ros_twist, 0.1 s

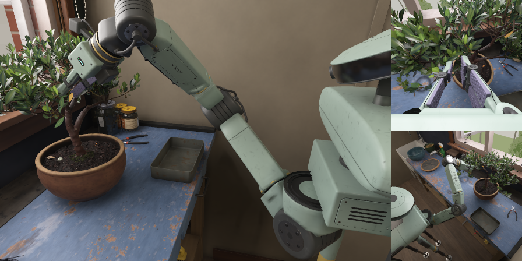R 782 -8 375, 78 -16 -60, -21 -98 0, 18. Camera 381 489 535, 19 -89 -42, -98 -22 1

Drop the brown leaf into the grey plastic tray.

twist: {linear: {x: 0.003, y: 0.000, z: -0.003}, angular: {x: 0.00, y: 0.00, z: 0.00}}
gripper: {position: 0.000}
